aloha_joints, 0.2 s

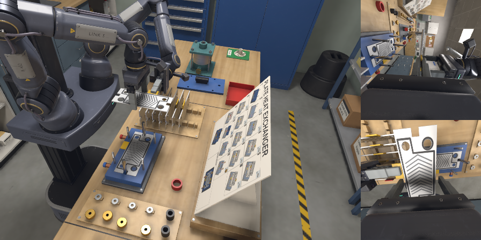R joints -7 17 24 106 -26 72 42, 381 -104 218, 0 0 -100, 0 -100 0, 92. L joints 29 50 41 114 64 45 -56, 417 -48 210, 0 -100 0, 0 0 100, 3. Torso joints 482. Base. Camera 668 -753 756, -15 72 -67, 97 24 4
[0.507, 0.877, 0.714, 1.987, 1.123, 0.792, -0.970, 0.03, -0.120, 0.297, 0.427, 1.844, -0.449, 1.249, 0.737, 0.84, 0.482, 0.000, 0.000, 0.000]

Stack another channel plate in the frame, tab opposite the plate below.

[0.508, 0.878, 0.714, 1.986, 1.124, 0.793, -0.970, 0.00, -0.120, 0.298, 0.427, 1.845, -0.449, 1.247, 0.738, 0.47, 0.482, 0.000, 0.000, 0.000]
